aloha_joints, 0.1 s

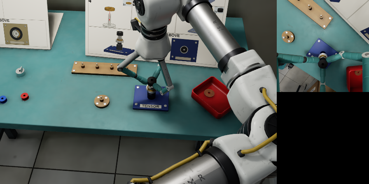R joints 101 71 -85 94 -88 99 -67, 524 -391 927, 0 0 -100, 1 -100 0, 19, tips 0 -16 167, 14 8 167, -14 8 167. Torso joints 264. Base. Camera -38 -342 1622, 62 -1 -78, -4 -100 -1
[1.756, 1.234, -1.479, 1.634, -1.542, 1.727, -1.177, 0.11, 0.000, -0.016, 0.167, 0.014, 0.008, 0.167, -0.014, 0.008, 0.167, 0.264, 0.000, 0.000, 0.000]

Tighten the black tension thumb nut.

[1.784, 1.236, -1.512, 1.634, -1.533, 1.720, -0.533, 0.02, 0.000, -0.007, 0.162, 0.004, 0.001, 0.160, -0.004, 0.002, 0.161, 0.263, 0.000, 0.000, 0.000]
